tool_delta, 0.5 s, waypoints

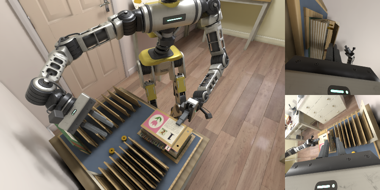R -143 395 250, 74 64 -20, -57 45 -68, 24. L 119 565 369, -66 -1 -76, 1 -100 0, 1. Base. Camera 642, -5 71 70, 100 7 0

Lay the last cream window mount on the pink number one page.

R465642506470512471500 L501498500500500500499 B500500500
